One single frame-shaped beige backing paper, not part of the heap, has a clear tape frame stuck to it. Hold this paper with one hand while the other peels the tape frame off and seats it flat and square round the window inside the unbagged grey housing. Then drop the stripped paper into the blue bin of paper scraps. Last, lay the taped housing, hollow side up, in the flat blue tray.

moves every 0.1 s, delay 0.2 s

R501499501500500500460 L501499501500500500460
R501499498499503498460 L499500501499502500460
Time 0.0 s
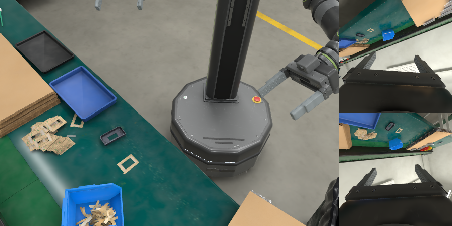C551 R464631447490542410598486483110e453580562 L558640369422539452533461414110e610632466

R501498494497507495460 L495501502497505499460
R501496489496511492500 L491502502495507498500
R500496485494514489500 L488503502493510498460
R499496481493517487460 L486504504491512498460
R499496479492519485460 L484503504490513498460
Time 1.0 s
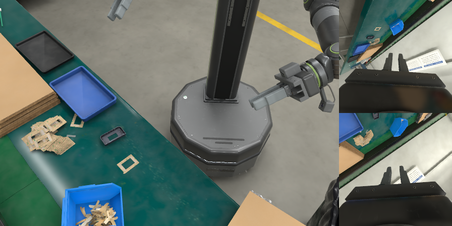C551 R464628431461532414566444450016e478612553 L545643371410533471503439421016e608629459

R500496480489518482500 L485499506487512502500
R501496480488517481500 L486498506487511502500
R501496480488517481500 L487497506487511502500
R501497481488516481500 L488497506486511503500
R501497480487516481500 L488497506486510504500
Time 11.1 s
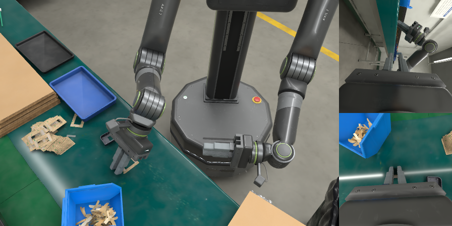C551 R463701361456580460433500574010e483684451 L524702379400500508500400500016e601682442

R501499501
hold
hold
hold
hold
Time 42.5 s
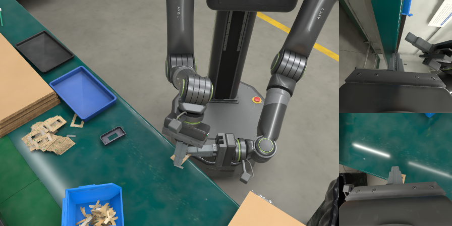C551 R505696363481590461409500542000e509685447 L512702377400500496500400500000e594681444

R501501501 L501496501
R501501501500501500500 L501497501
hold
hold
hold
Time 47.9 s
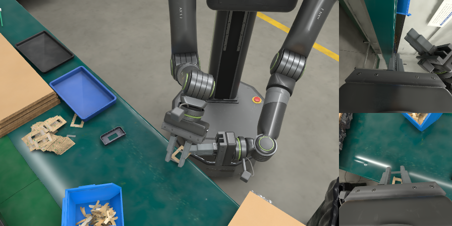C551 R503693362473579445410500544027e513689453 L512701377400500496500400500000e594682445

R474498510500507500500
R469498513500509500500
R463497516500511500500
R458496519500513500500
R456496522500514500500
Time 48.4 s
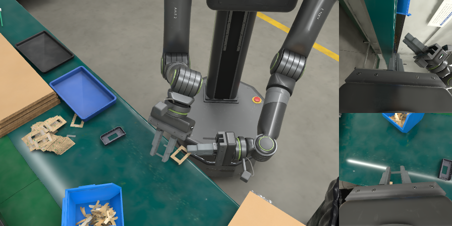C551 R490692367467579449416500554027e505690455 L512701377400500496500400500000e594682445

R456497523499513501500
R458497524499513501500
R461498524499513501500
R466498521499511502500
R472499518499509502500
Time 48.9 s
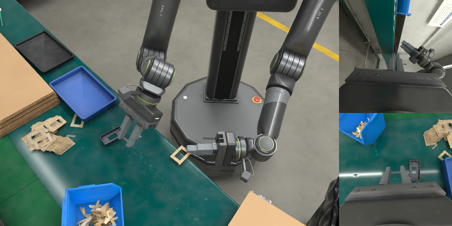C551 R466691379455578457432501573027e485690461 L512701377400500496500400500000e594682445

R479499515500507501500
R486498511500505501500
R493498506
hold
hold
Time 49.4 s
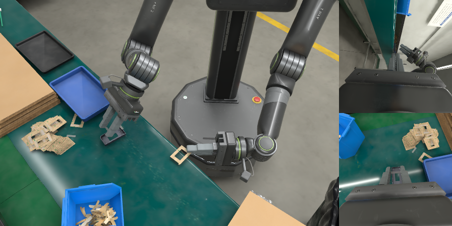C551 R454691387448577464443500582027e472688467 L512701377400500496500400500000e594682445

hold
R500503500498500502500
R499507500497499504500
R499509500496499504500
R499508500497499504500
R499507500498499503500
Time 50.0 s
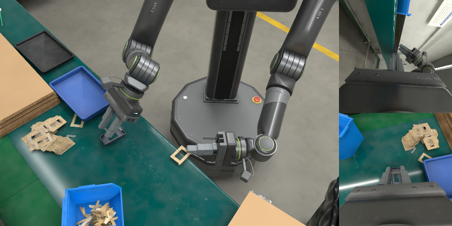C551 R453693387446575462442500582027e473689469 L512701377400500496500400500000e594682445

R500506500
R501506501
R501505501
hold
hold
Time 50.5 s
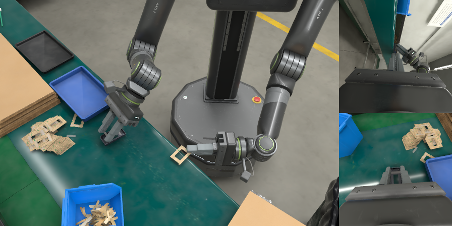C551 R453697386443571459441500581027e476692473 L512701377400500496500400500000e594682445

hold
R502499500
R503499500
hold
hold
hold
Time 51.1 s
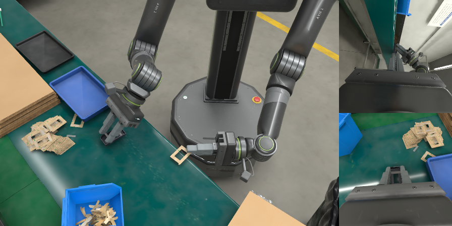C551 R453698386443571459441500581027e477692473 L512701377400500496500400500000e594682445

R501498500498499502500
R502497500497498504500 L501499501
hold
hold
hold
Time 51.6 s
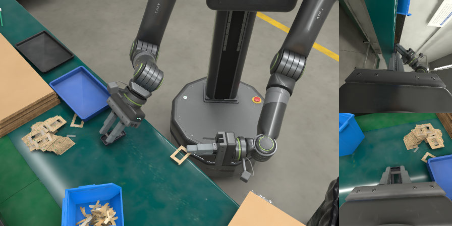C551 R453697386442568456440500580027e478693475 L512701377400500496500400500000e594682445

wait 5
R501499501500500500510
R501499501500500500506
hold
hold
hold
hold
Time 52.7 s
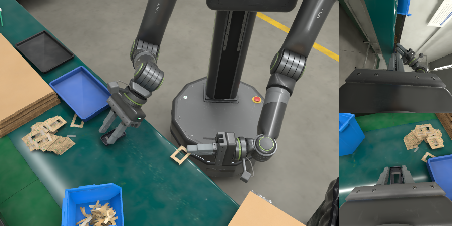C551 R453698386442568456440500580037e478693475 L512701377400500496500400500000e594682445

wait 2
R501498501
R500496502501500498500
R501495502503500496500
R502496503504500495500
R504497504505500494500
R506497504505500493500
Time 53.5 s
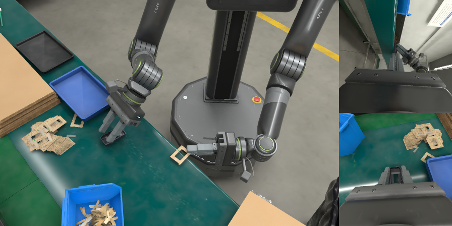C551 R453697386444571458440500580033e476692474 L512701377400500496500400500000e594682445

R506498504505500494500
R504498503504500495500
R503498502
R502499502501500499500
hold
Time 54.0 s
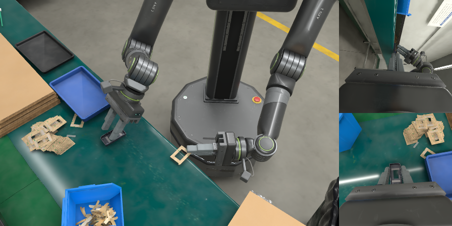C551 R456696388452580464440500580033e472689470 L512701377400500496500400500000e594682445

hold
R500500500500500500475
R499501500
R499501500499500501500
R499502500
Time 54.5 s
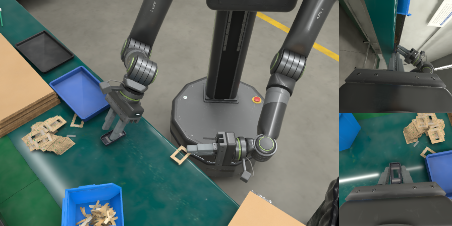C551 R456696388453581465440500580033e471689469 L512701377400500496500400500000e594682445

R500502500
R500502500
R500503500499499501500
R500505500
R500505500500500500500
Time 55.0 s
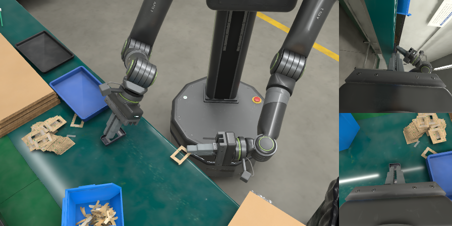C551 R455698388452580464440500580006e472689470 L512701377400500496500400500000e594682445

R500504500
R501502500
hold
R501499501
hold
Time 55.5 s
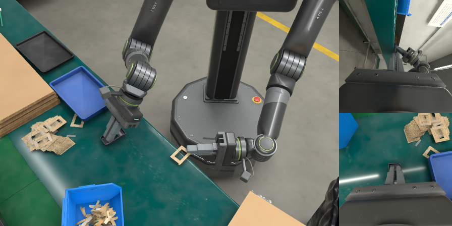C551 R455700387452580464440500580006e472690472 L512701377400500496500400500000e594682445

hold
R499499500499500501500
R498499499498500502500
R498499498498500503500
R498499498
R499499499499500501500
R499500500
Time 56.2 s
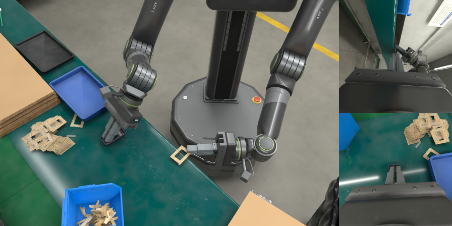C551 R454701386450578462440500580006e473690472 L512701377400500496500400500000e594682445

R500500500
R499500500
hold
R499500499
hold
hold
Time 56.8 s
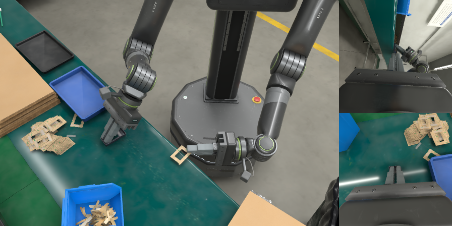C551 R453701386450577462440500580006e473690472 L512701377400500496500400500000e594682445

hold
R499500501
hold
R499501501
hold
R500502501
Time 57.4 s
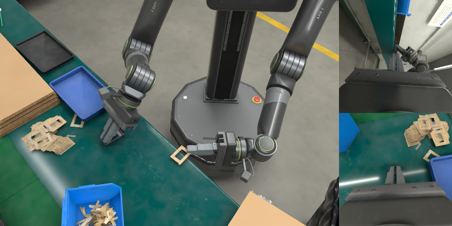C551 R452701386450577461440500580006e472690472 L512701377400500496500400500000e594682445

R500503501
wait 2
R500505501
R500506501
R500507501
R500508501
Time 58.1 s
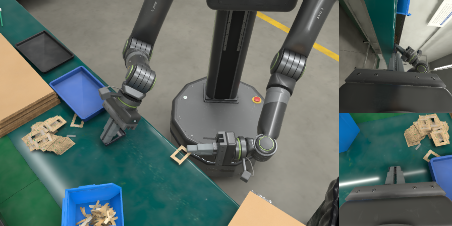C551 R452701386449577461440501580006e473690472 L512701377400500496500400500000e594681445

hold
hold
R500504501
R501500502
R504497504502500498500
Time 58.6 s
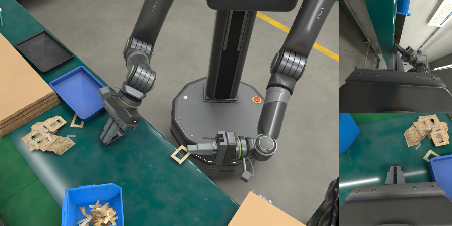C551 R452701386449576461440501580006e473690473 L512701378400500496500400500000e594681445

R508495507502500498500
R514495510502500498500
R517498513502500498500
R515500511501500498500
R510502508501500498500
